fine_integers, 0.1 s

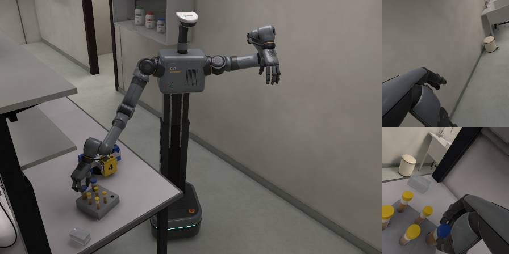R 590 -593 121, 0 0 -100, 73 -68 0, 26, tips 16 25 123, 25 66 125, 6 68 124, -13 40 61. L 504 337 657, 0 0 -100, -100 0 0, 96, tips 17 13 122, 29 -106 123, 6 -107 125, -18 -107 121. Base. Camera 1828 -379 1238, -82 22 -53, 22 97 6
58987,-59290,12129,28823,12486,19,2557,1618,2521,12299,2528,6642,12458,560,6814,12394,-1321,4013,6116,50399,33683,65747,22206,-22206,8,9600,1691,1271,12194,2906,-10601,12348,560,-10692,12459,-1799,-10701,12100,0,0,0

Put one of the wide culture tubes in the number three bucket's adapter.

58952,-59373,13565,28838,12491,9,1075,1818,4024,11948,2428,5893,12258,560,5883,12141,-1319,4012,5919,50447,33624,65754,22206,-22206,1,9600,1691,1271,12194,2906,-10601,12348,560,-10692,12459,-1799,-10701,12100,-2,0,-1
